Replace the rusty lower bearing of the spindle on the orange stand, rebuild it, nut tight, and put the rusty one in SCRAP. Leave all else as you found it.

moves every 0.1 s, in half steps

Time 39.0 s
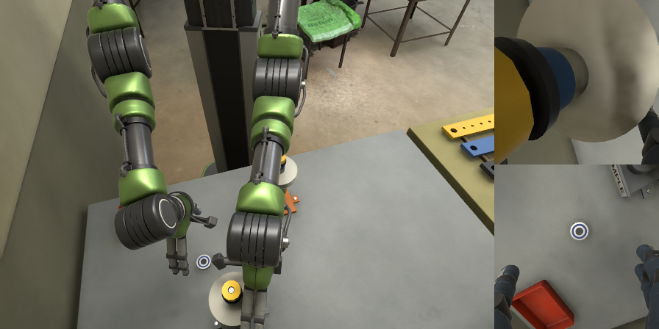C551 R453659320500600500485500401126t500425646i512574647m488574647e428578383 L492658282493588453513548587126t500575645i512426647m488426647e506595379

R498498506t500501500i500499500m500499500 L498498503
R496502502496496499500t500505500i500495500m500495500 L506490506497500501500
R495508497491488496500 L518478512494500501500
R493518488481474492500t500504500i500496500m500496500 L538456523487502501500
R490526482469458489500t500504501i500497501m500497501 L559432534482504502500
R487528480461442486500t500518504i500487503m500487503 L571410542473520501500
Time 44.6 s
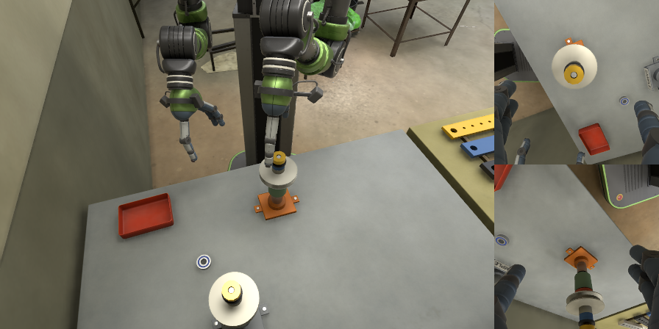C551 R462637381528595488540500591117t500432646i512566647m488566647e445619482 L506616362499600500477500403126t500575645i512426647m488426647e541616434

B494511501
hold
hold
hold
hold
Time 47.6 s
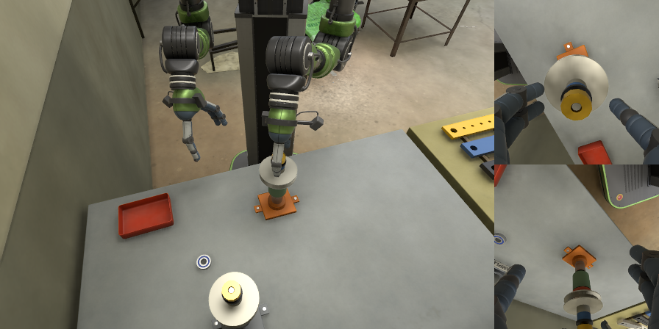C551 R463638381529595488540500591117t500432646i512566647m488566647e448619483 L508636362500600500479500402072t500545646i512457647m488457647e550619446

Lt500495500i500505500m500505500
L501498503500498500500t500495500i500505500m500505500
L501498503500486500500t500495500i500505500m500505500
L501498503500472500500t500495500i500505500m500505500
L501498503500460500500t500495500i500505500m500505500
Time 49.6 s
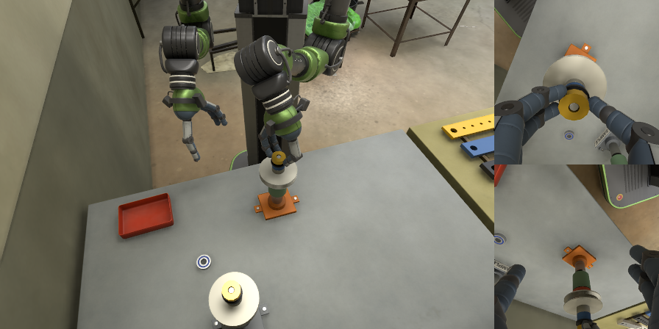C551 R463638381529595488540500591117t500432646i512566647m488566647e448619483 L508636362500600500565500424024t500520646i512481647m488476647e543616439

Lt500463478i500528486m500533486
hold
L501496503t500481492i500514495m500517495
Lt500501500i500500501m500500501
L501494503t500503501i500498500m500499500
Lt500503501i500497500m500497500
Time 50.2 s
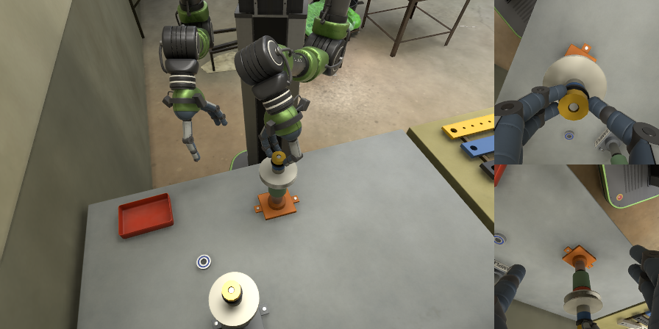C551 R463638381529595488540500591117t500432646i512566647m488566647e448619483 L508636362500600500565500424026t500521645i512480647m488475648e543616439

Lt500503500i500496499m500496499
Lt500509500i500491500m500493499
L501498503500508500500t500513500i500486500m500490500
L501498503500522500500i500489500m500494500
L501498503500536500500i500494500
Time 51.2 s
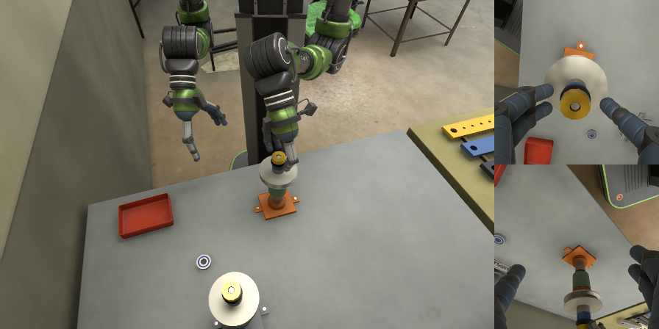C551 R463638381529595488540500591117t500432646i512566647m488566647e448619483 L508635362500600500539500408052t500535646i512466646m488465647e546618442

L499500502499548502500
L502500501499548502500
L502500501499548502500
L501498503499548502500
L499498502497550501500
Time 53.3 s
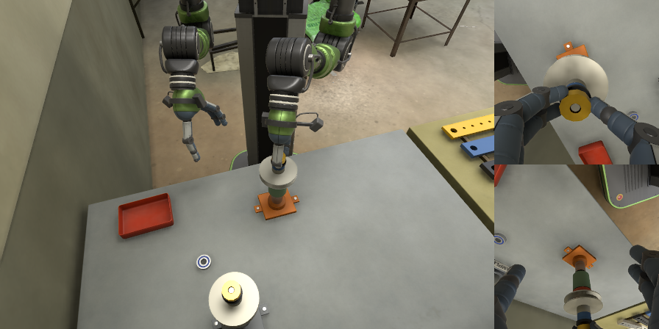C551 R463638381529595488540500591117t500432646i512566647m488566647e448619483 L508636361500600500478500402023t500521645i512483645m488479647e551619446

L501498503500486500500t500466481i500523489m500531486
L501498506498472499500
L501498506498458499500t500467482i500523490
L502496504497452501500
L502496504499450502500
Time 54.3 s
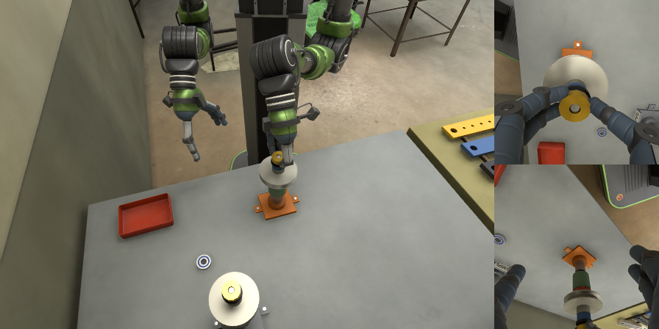C551 R463638381529595488540500591117t500432646i512566647m488566647e448619483 L508637362500600500528500404022t500520644i512483645m488479646e547618443

L502498501500450500500t500469484i500521491m500530487
L502498501498450499500t500475488i500516493m500525490
L502498501498450499500t500477490i500515494m500524491
L502498501498454499500t500473487i500518493m500526489
L502498501500466500500t500470485i500520491m500529487
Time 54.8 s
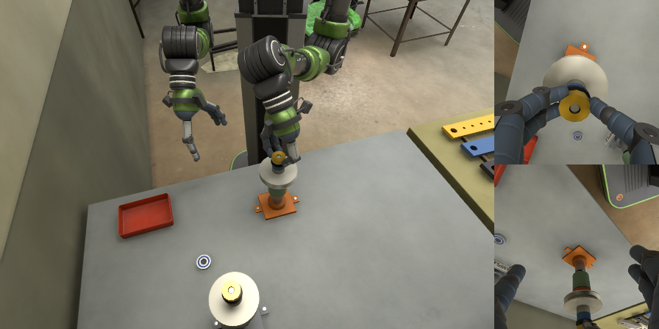C551 R463638381529595488540500591117t500432646i512566647m488566647e448619483 L508637362500600500558500419022t500520644i512483645m488478646e544617440

Lt500473487i500518493m500527489
Lt500470485i500521491m500529487
Lt500468482i500523489m500532485
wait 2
L502496501t500483493i500512496m500517494
L502494501t500500501i500500501m500501500
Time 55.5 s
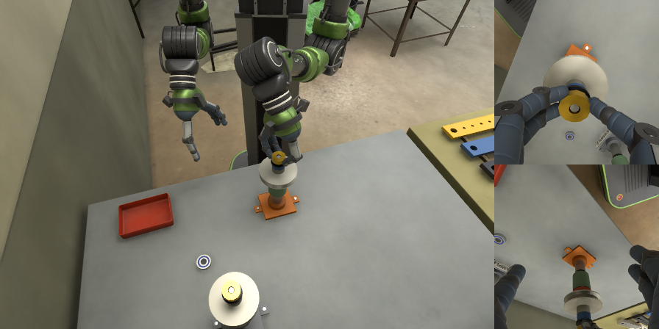C551 R463638381529595488540500591117t500432646i512566647m488566647e448619483 L508637362499600500565500424022t500520644i512483645m488478646e543616439

Lt500502500i500499500m500499500
Lt500503500i500498500m500498500
Lt500503499i500497499m500497499
L502498504500502500500t500508500i500491500m500493500
L506500513500516500500t500517501i500479500m500484500
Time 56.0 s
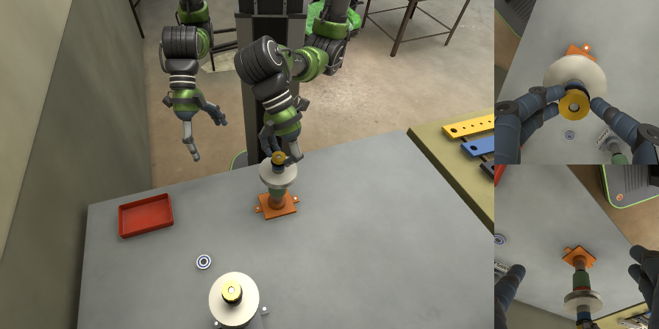C551 R463638381529595488540500591117t500432646i512566647m488566647e448619483 L508636362500600500565500424032t500525644i512478646m488473647e543616439

L510502528500530500500t500524501i500474501m500479500
L505502554500544500500t500522501i500477501m500480500
L497502577500548500500i500486500
L492500593500550500500t500507500
L487500592500550500500
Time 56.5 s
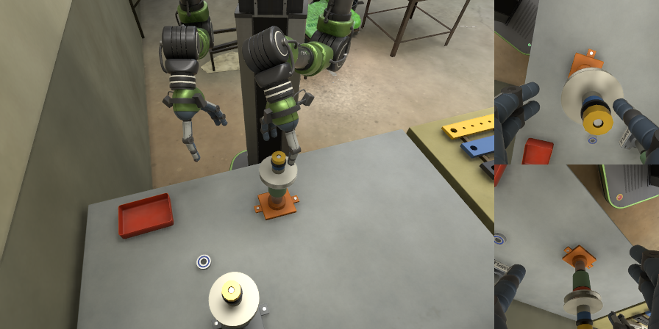C551 R463638381529595488540500591117t500432646i512566647m488566647e448619483 L509636372500600500543500410084t500551646i512450647m488450647e549619448

L470498567500548500500
L452498533500542500500
L445498485500530500500
L453498448
L492498428
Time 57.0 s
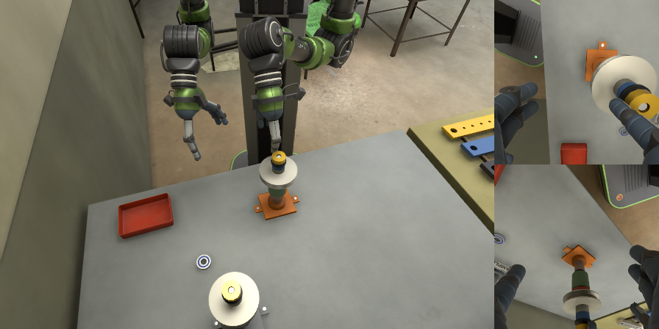C551 R463638382528595488540500591117t500432646i512566647m488566647e448619483 L502636378500600500519499402077t500544646i512449646m488450647e551619451

L535500432t500510499
L570500467t500514499
L587500509t500517499
L570500553t500510499
L523498577
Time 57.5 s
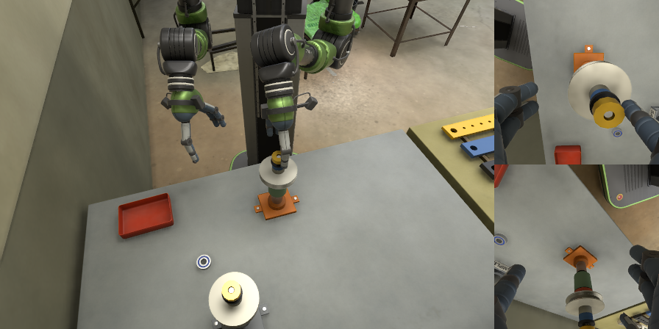C551 R463638380529595488540499592117t500432646i512566647m488566647e448619483 L510636372500600500517500401093t500559644i512449646m488450647e553619453

L467496565t500497500
L430498530t500494501
L427498480t500493501
L442500440t500496501
R496502495 L490500424502502501500
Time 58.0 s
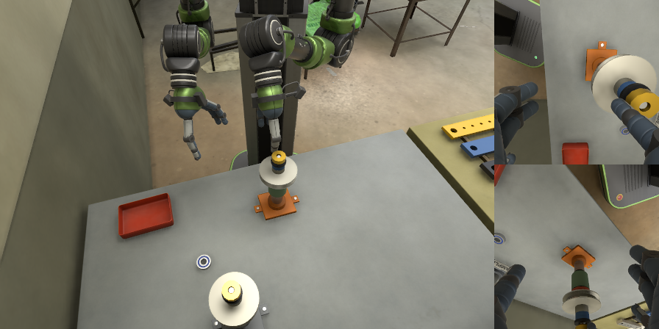C551 R463638382529595488540500591117t500432646i512566647m488566647e448619483 L501635378500600499519499402080t500546646i512449646m488450647e551619451

L538500432t500506500
L573500469t500510499
L587500514t500512499
L565500557t500505499
L519498577t500499500
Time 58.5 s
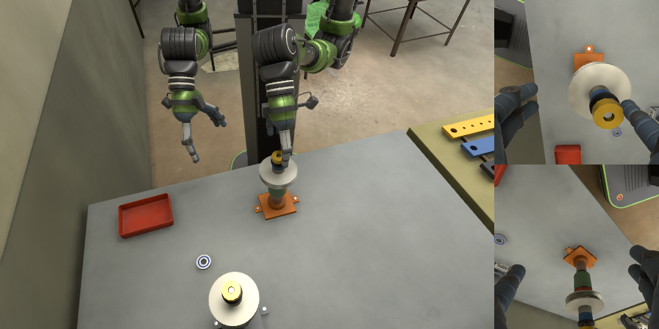C551 R463638380529595488540499592117t500432646i512566647m488566647e448619483 L510636373500600500517500401092t500558645i512449646m488450647e553619452

L465496563t500496501
L431498529t500496501
L429498480t500496501
L446498440t500498500
L494500426
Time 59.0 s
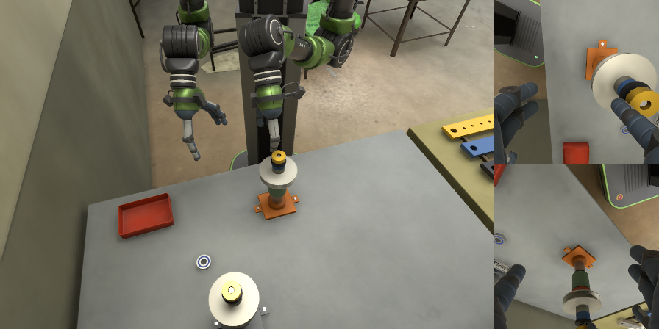C551 R462638382529595488540500591117t500432646i512566647m488566647e448619483 L501635378500600500518500402080t500547646i512449646m488450647e550619451

L540500433t500506499
L575500470t500510499
L588498512t500512499
L564498556t500504500
L519498577
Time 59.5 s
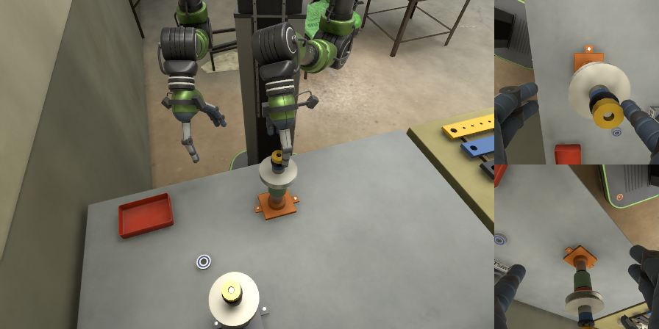C551 R462638380529595488540499591117t500432646i512566647m488566647e448619483 L508635371500600500517500401092t500558644i512449646m488450647e553619452

L466498562t500496501
L432498530t500496501
L429498480t500496500
L445498442t500499500
L494500426
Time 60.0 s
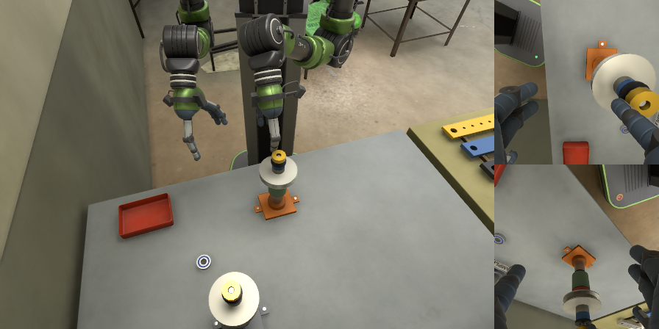C551 R463638382529595488540500591117t500432646i512566647m488566647e448619483 L501635378500600499518500402080t500546646i512449646m488450647e550619451

L540500433t500506500
L573500469t500510499
L588500512t500512499
L564500556
L519498577
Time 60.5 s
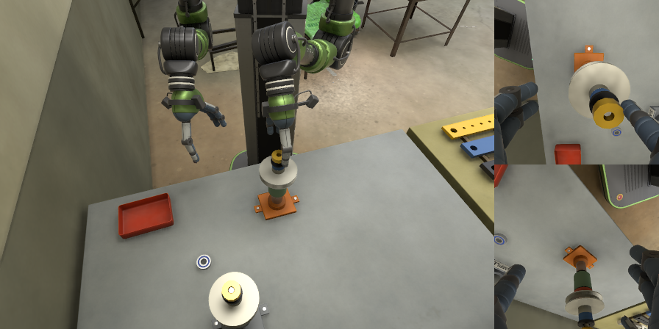C551 R463638380529595488540499592117t500432646i512566647m488566647e448619483 L510635373500600500517500402092t500558645i512449646m488450647e553619452

L466498562t500496501
L432498530t500496501
L429500480t500496500
L445500442t500499500
L494502429
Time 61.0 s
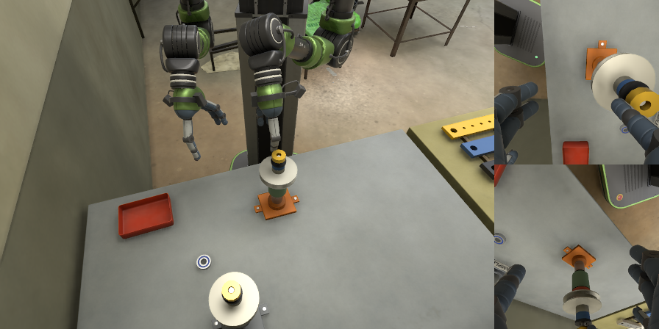C551 R463638382529595488540500591117t500432646i512566647m488566647e448619483 L501635378500600499518499402080t500547646i512449646m488449647e550619451

L536502435500502500500t500506500
L555502445500508500500t500510499
L555500452500514500500t500511499
L545496453500526500500t500506499
L526490453499534502500t500501500
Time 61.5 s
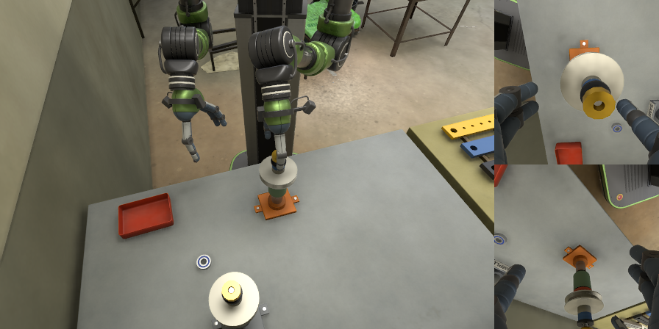C551 R463638381529595488540500592117t500432646i512566647m488566647e448619483 L507635367500600500511500401088t500555645i512449646m488449647e549619447

L511490462497530501500t500498500
Lt500497501
hold
L499498497500502500500
L502498501t500499500
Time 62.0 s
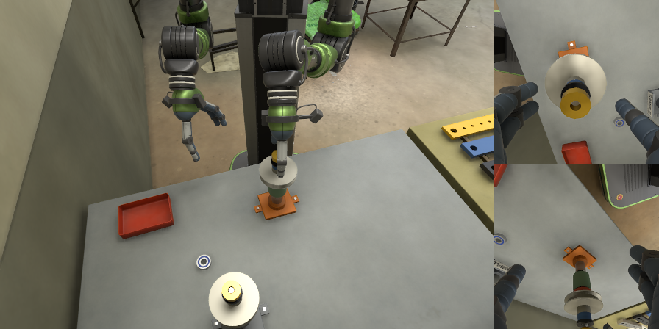C551 R462638381529595488540500591117t500432646i512566647m488566647e448619483 L508634361500600499497499400086t500553646i512449646m488450647e549618445

hold
L501500503t500492500i500509500m500508500
L497504501501500498500t500488500i500512500m500511500
L494504498t500488500i500512500m500511500
Lt500488500i500512500m500512500
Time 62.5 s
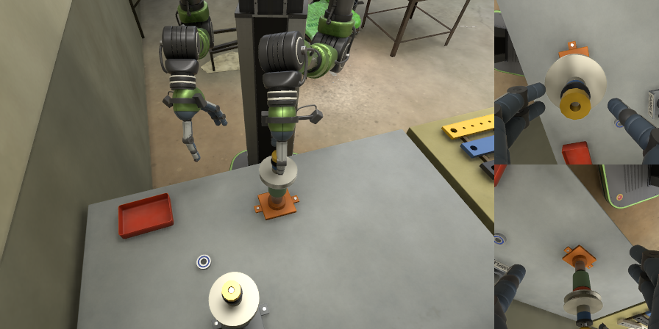C551 R463638381529595488540500591117t500432646i512566647m488566647e448619483 L508634361500600500497500400066t500542646i512459646m488458647e549618444

Lt500488500i500512500m500512500
Lt500488500i500512500m500512500
Lt500488500i500512500m500512500
Lt500487500i500512500m500513500
Lt500487500i500512500m500513500
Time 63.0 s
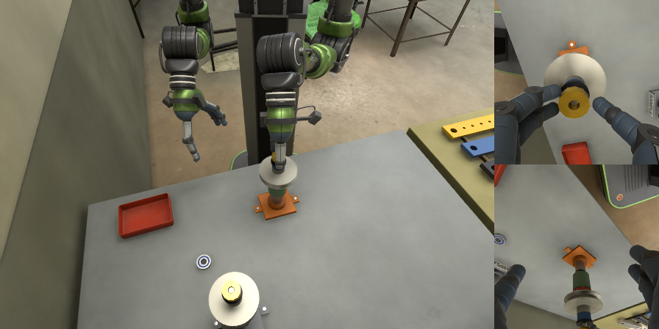C551 R463638381529595488540500591117t500432646i512566647m488566647e448619483 L507634361500600500497500400032t500525646i512476647m488475647e548618444

Lt500495499i500503500m500504499
L502500501t500487494i500510496m500512495
Lt500474485i500520491m500522490
L502500501500490500500t500467480i500527487m500528487
L502498501500476500500t500469482
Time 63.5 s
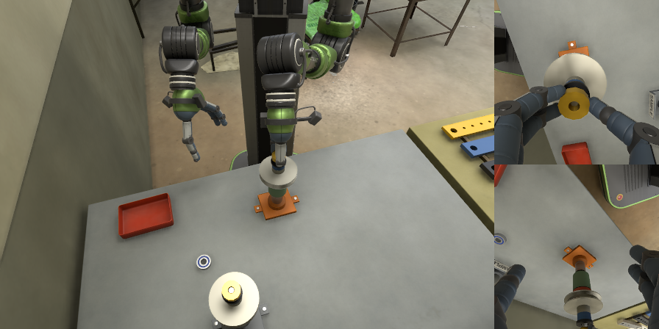C551 R463638381529595488540500591117t500432646i512566647m488566647e448620483 L507635361500600501498501400023t500519644i512480646m488478646e548618444

L501496503500462500500t500468482i500527488m500530487
L501494503500454500500
L501492503498450499500
L501488503497448501500
L501488503497456501500
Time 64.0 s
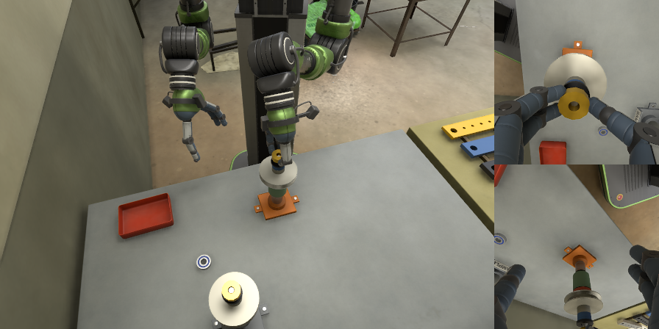C551 R463638381529595488540500591117t500432646i512566647m488566647e448620483 L508635361500600501527501404022t500519644i512480646m488478646e546617442

hold
hold
hold
hold
hold
Lt500483493i500514495m500516495
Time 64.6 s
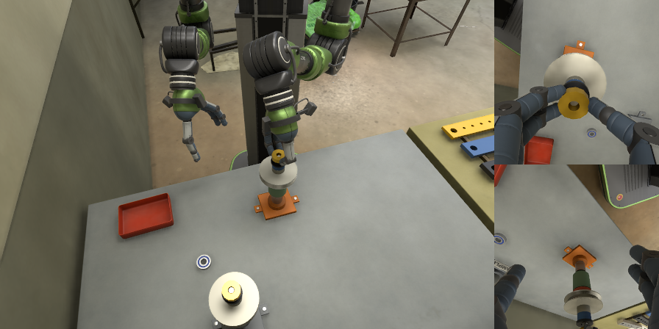C551 R463638381529595488540500591117t500432646i512566647m488566647e448619483 L508635361500600500538501408023t500519644i512480646m488478647e545617441

L499492502t500501500i500501500m500501500
Lt500502500i500499500m500499500
Lt500502500i500498500m500498500
Lt500503499i500497499m500497499
L502502504501502498500t500508500i500492499m500492499
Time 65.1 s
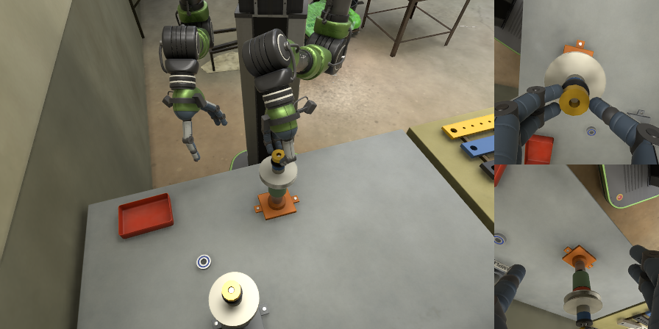C551 R463638381529595488540500591117t500432646i512566647m488566647e448619483 L507633361500600500538500408029t500522644i512477646m488475647e545617441

L511506512501514498500t500519501i500482500m500485500
L520510525500528500500t500525501i500476500m500478500
L519508551500536500500t500522501i500478500m500480500
L513504575500534500500i500487500
L506500590
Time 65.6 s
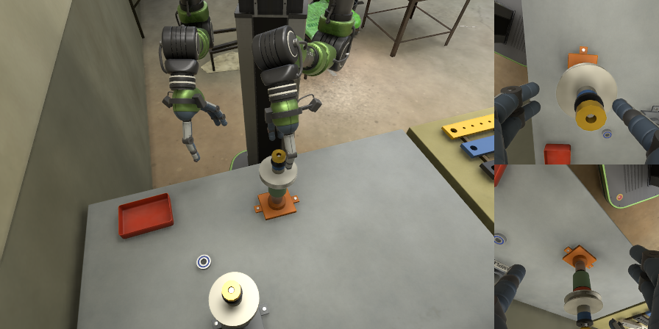C551 R463638381529595488540500591117t500432646i512566647m488566647e448619483 L510635367500600500523500403081t500549645i512451646m488452647e549619447

L497500592500512500500t500503500
L473500573
L444500549
L426498506t500495501
L423498464t500496501
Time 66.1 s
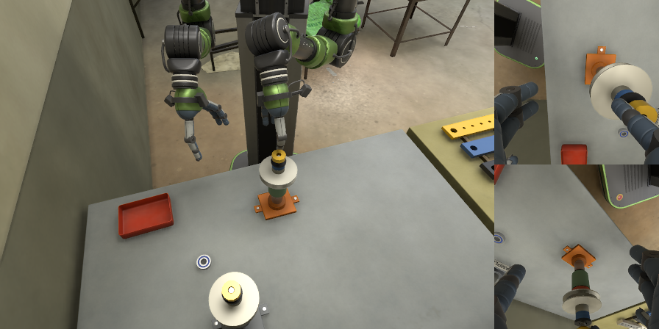C551 R464638382528595488540500592117t500432646i512566647m488566647e448619483 L504635380500600500519500402080t500547646i512450647m488450647e553619453

L463500433
L509502425t500506500
L554502454t500508499
L576500490t500507499
L576498509
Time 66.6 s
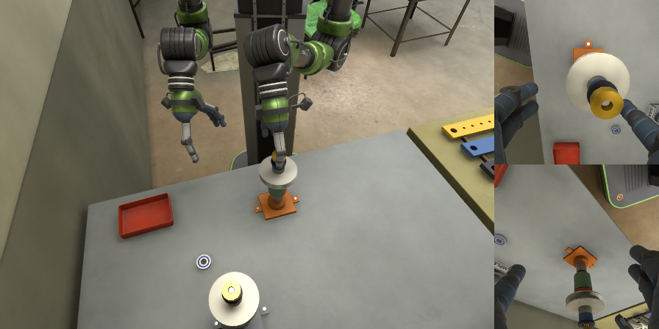C551 R462638380529595488540499591117t500432646i512566647m488566647e448620483 L507635370500600500518500402089t500555645i512450647m488450647e549619448

L557496504500500500500
L528498480500506500500t500498500
L501498458500516500500t500498500
L478496447500530500500t500498500
L468492447500538500500
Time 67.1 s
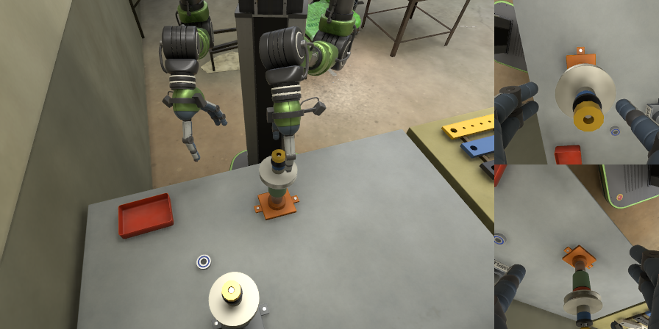C551 R462638381529595488540500591117t500432646i512566647m488566647e448619483 L510635365500600501508501400087t500553645i512450647m488450647e550619447

L474492464500530500500
hold
L495496497497508501500
hold
hold
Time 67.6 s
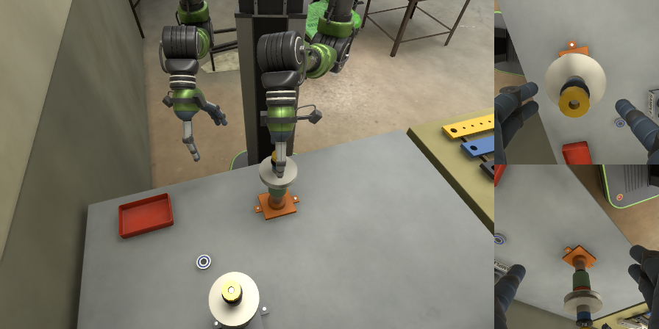C551 R463638381529595488540500591117t500432646i512566647m488566647e448619483 L507634361500600500497500400086t500553645i512450647m488450647e548618444

L500498500500500500500
L500500500t500491500i500508500m500509500
L500504500t500487500i500512500m500512500
L499506502t500487500i500512500m500512500
Lt500487500i500512500m500512500
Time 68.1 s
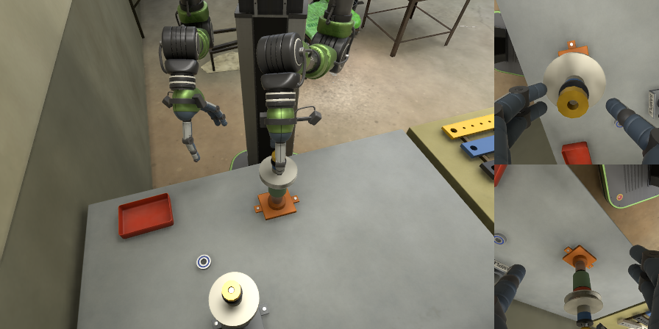C551 R463638381529595488540500591117t500432646i512566647m488566647e448619483 L507635361500600500497500400063t500540645i512460647m488461647e548618444

Lt500488500i500512500m500512500
Lt500488500i500512500m500512500
Lt500488500i500512500m500512500
Lt500488500i500512500m500512500
Lt500488500i500512500m500512500
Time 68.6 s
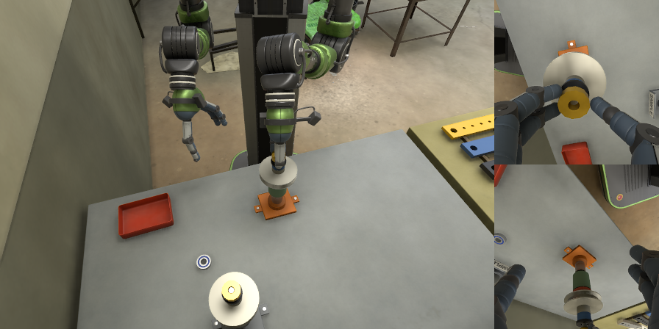C551 R463638381529595488540500591117t500432646i512566647m488566647e448619483 L507635361500600500497500400028t500522645i512476647m488478647e548618444

Lt500497499i500503499m500502499
Lt500488495i500511496m500510496
Lt500475487i500522491m500520491
L500498500500490500500t500468481i500528487m500526488
L502496501499476502500t500470483m500525489
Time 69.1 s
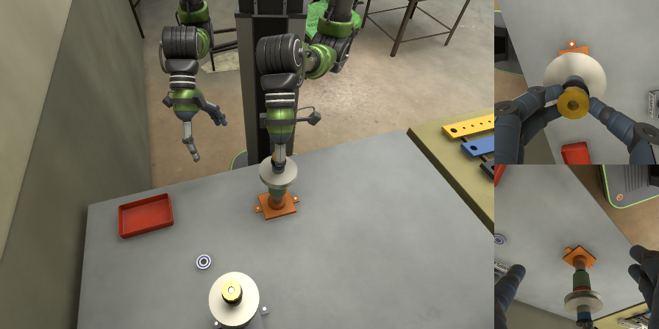C551 R463638381529595488540500591117t500432646i512566647m488566647e448619483 L507635361500600500499500400022t500518643i512477647m488480646e548618444

L502496501500462500500t500470483i500531486m500528488
L502496501500454500500t500471484
L501494503500450500500t500475489i500528489m500524491
L501490503500450500500t500480492i500524491m500520493
L501490503500458500500
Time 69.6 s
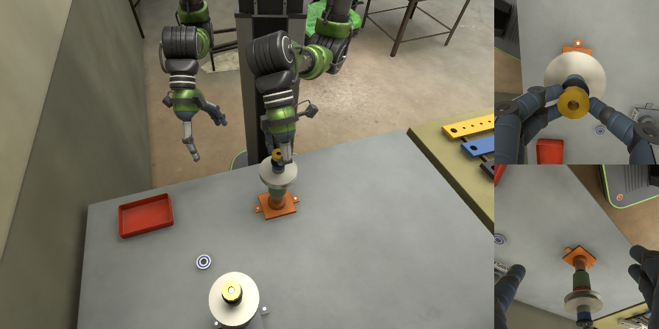C551 R463638381529595488540500591117t500432646i512566647m488566647e448619483 L507634361500600500530501405023t500519644i512477647m488480646e546617441

L502494501500472500500t500479491i500523491m500519493
L502496501
hold
hold
hold
L501480503
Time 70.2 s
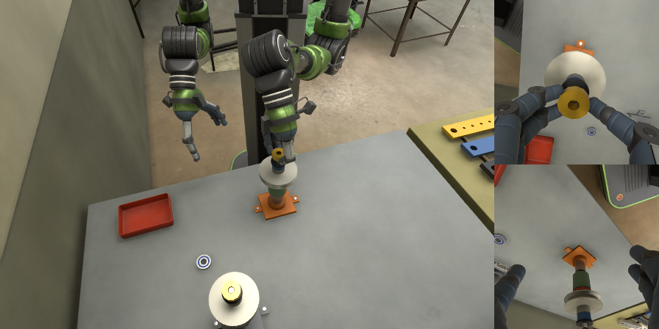C551 R463638381529595488540500591117t500432646i512566647m488566647e448619483 L507634361500600500538501408023t500519644i512478647m488480646e545617440

L505462503
L522448503
L545446501500498500500
L578462501t500475488i500526489m500522491
L605480500500496500500t500472486i500528488m500524490
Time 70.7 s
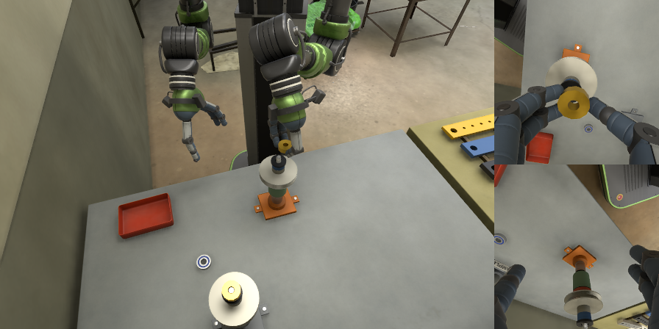C551 R462638381529595488540500591117t500432646i512566647m488566647e448619483 L512625361500600500539500408023t500519644i512478647m488480646e545617438

L618508503500494500500t500469483i500531486m500527488
L616530502
L599562503498492499500
R503500499 L580590502499492497500t500470484
R514506493501498503500 L561614502499492497500
